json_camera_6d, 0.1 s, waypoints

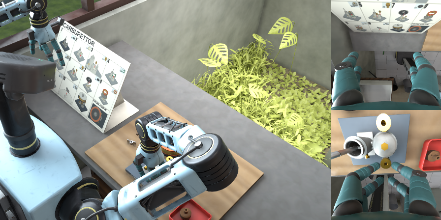R -50 205 1164, -4 73 69, 69 52 -51, 23, tips 18 -19 130, 19 19 131, -19 12 128, -19 -12 128. L -425 -192 1306, -4 72 69, 73 49 -48, 112, tips 19 66 131, 19 -66 131, -19 -66 131, -19 66 131. Base. Camera 1054, 4 -72 -69
{"right": {"position": [-0.050, 0.205, 1.164], "rotation": [0.724, -0.452, 0.521, 0.688, 0.519, -0.507], "gripper": 0.023, "thumb": [0.018, -0.019, 0.130], "index": [0.019, 0.019, 0.131], "middle": [-0.019, 0.012, 0.128], "ring": [-0.019, -0.012, 0.128]}, "left": {"position": [-0.425, -0.192, 1.306], "rotation": [0.685, -0.479, 0.548, 0.727, 0.495, -0.477], "gripper": 0.112, "thumb": [0.019, 0.066, 0.131], "index": [0.019, -0.066, 0.131], "middle": [-0.019, -0.066, 0.131], "ring": [-0.019, 0.066, 0.131]}, "base": [0.000, 0.000, 0.000]}

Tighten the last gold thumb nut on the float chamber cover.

{"right": {"position": [-0.049, 0.204, 1.163], "rotation": [0.719, -0.457, 0.523, 0.694, 0.516, -0.502], "gripper": 0.028, "thumb": [0.018, -0.021, 0.131], "index": [0.019, 0.022, 0.131], "middle": [-0.019, 0.021, 0.131], "ring": [-0.019, -0.022, 0.130]}, "left": {"position": [-0.426, -0.192, 1.306], "rotation": [0.686, -0.480, 0.547, 0.727, 0.495, -0.476], "gripper": 0.112, "thumb": [0.019, 0.066, 0.131], "index": [0.019, -0.066, 0.131], "middle": [-0.019, -0.066, 0.131], "ring": [-0.019, 0.066, 0.131]}, "base": [0.000, 0.000, 0.000]}
